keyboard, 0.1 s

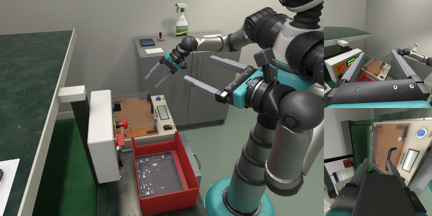R -43 531 900, -69 69 -20, 68 72 14, 56. L 96 256 488, -62 7 78, 74 -27 62, 80. Camera 745, 0 60 80, 100 0 0

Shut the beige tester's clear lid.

-
